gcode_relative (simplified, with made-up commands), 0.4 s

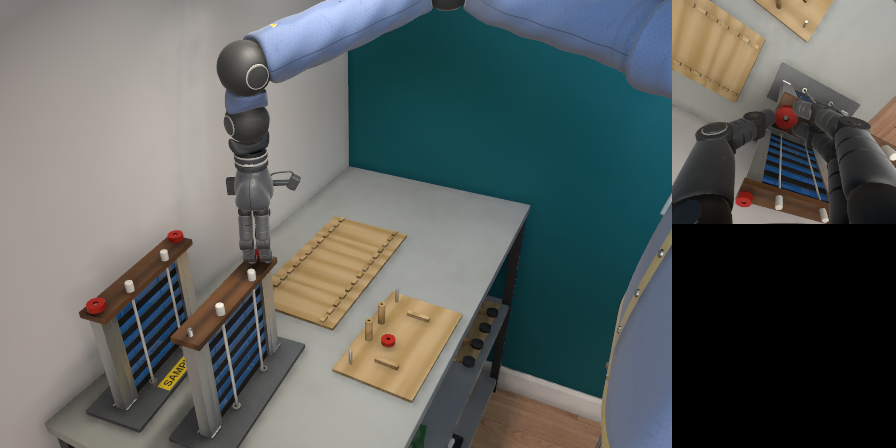R 810 -134 274, 0 0 -100, -47 88 0, 21, tips 0 -22 176, 15 21 178, -15 22 178. Base. Camera 217 637 907, 41 -75 -52, -88 -47 -2

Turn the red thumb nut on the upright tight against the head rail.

G91 G1 X-1.6 Y-0.7 Z-0.2 A-0.1 B0.1 C-38.7 S5.1
